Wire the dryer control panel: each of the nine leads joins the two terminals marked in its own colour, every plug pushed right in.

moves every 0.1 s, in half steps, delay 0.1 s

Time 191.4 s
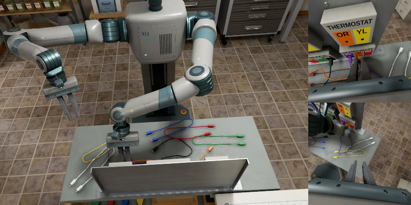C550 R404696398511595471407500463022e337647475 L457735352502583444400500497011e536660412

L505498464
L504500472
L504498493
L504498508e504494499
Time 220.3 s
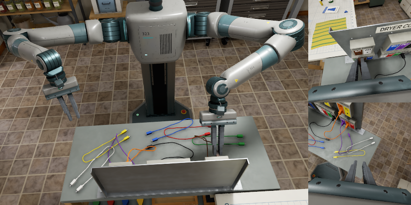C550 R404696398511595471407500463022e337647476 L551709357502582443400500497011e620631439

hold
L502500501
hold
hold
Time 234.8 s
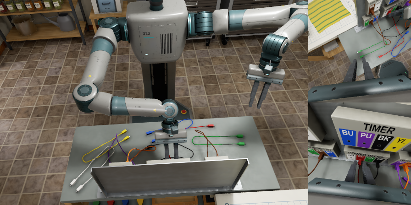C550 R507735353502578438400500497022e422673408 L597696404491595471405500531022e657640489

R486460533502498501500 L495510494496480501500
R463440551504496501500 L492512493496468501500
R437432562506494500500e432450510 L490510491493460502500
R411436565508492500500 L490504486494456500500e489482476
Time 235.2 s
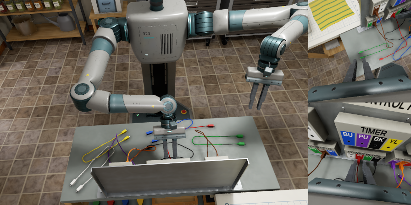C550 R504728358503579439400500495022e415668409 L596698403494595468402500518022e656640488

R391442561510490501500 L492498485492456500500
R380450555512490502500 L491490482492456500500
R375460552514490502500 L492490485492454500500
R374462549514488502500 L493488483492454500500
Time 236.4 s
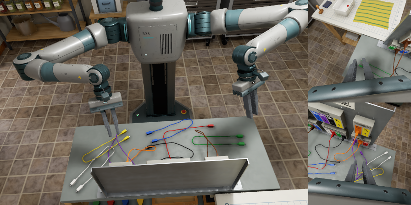C550 R441706385511590458403500475022e353655446 L593700394528589464420501439022e642627466

R375464547513488504500 L495550490494456494500
R375464547511488504500 L497556491494456494500
R377464546511488505500 L496560492494454494500e447510427
R391468542511490505500 L496564492495454494500e447516427
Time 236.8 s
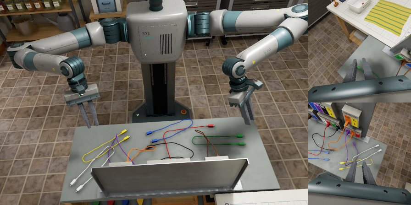C550 R419700392512593466405501467022e341655465 L592709392540587471440500420022e634628454

R412474536509492505500 L496566492495456494500e445522429
R447484523 L498568493498456493500
R476492511 L498570493498456493500
L498568493498456493500
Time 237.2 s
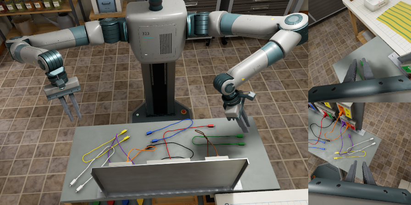C550 R404696398512595471407501463022e337655474 L591721390550585482464501407022e625633442

L499566496498458493500
L501554498497464495500
L500542500497470495500
L500524500499482497500
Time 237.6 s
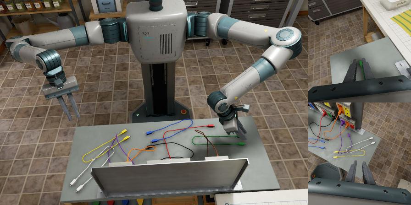C550 R404696398512595471407500463022e337655474 L591733389556582494488501401022e617640433

hold
hold
hold
L501498503
hold
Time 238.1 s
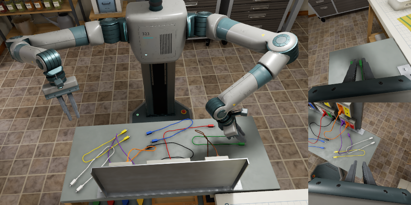C550 R404696398512595471407500463022e337655474 L591735389557582497494501400022e616641432

R504498501 L503498503
R506498502
hold
L503500503
Le493498496
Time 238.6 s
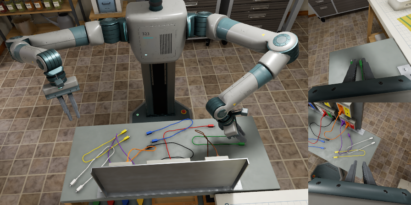C550 R404696398512595471407500463022e337655473 L591735389557582497494501400022e617641433

hold
hold
L502526501
L502550501498500499500e501544490
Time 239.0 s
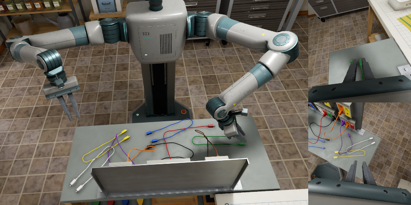C550 R404696398512595471407500463022e337655473 L591735389557582497494501400022e616641432

L502562501e504564489
L501554503
L501538503
L501524503
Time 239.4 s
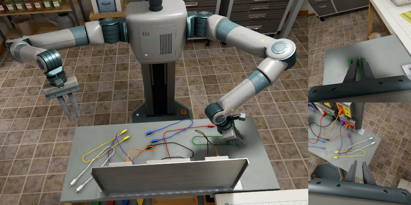C550 R404696398512595471407500463022e337655473 L591745389558582497494500400022e617650431

hold
L501504503
hold
L501500503499500502478
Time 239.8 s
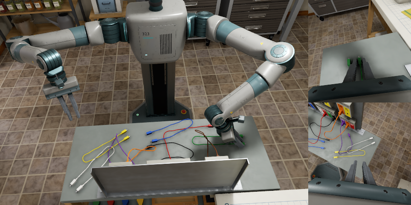C550 R404696398512595471407500463022e337655473 L591747389558582496494500400022e616651430

hold
hold
hold
hold
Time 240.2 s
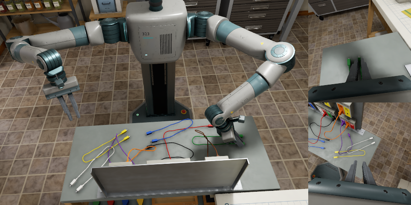C550 R404696398512595471407500463022e337655473 L591747389557582496494500400011e617651431

hold
L500472500500504500500
L496444499500510500500
L489418495500522500500
L481412492500532500500
L476420489500542500500e504450516
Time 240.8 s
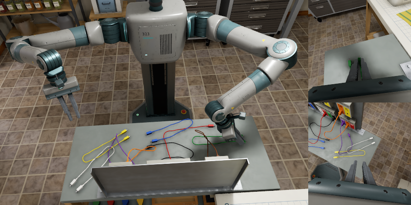C550 R404696398512595471407500463022e337655473 L590738388556582491485500401011e619644433

L473436485500546500500e504454516
L471450485500546500500
L469460484500546500500
L469466484500546500500
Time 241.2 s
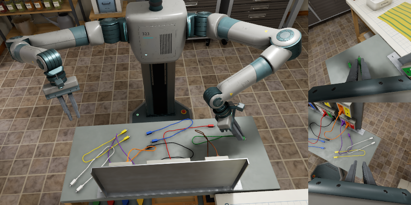C550 R404696398512595471407500463022e337655473 L585727385552582476459500409011e620637436

L467472484500548500500
L468476482500548500500
L466480481500548500500e512486514
L464484481499546502500e510488514
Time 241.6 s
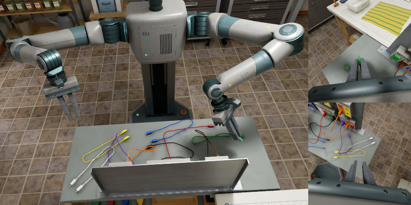C550 R404696398512595471407500463022e337655473 L579722382543582463435500424011e623635439

L462488480499546502500
L460494479499548502500
L458500479500548500500
L455506476500548500500
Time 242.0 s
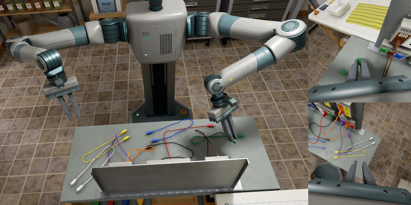C550 R404696398512595471407500463022e337655473 L572720378531582452416500446011e625634441

L454514473500546500500e504508499
L449522470499546502500
L447530461499546502500
L449544447499544502500
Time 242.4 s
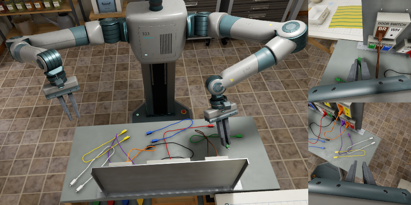C550 R404696398512595471407500463022e337655473 L563723373516582446404500472011e625636441

L458554433500540500500
L471556430498530499500e478536470
L485546439498520499500
L495528461
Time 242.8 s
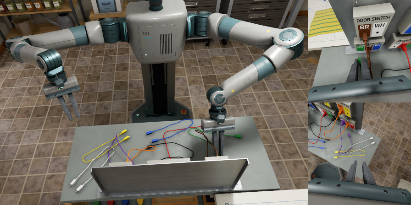C550 R404696398511595471407500463022e337655473 L556733361504582444400500494011e622642436

hold
hold
hold
hold
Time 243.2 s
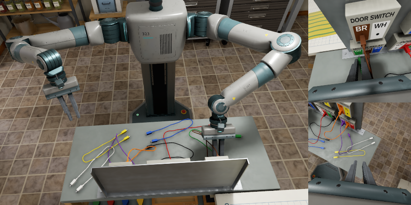C550 R404696398512595471407500463022e337655473 L556735358502582443400500497011e621643435

hold
hold
hold
hold
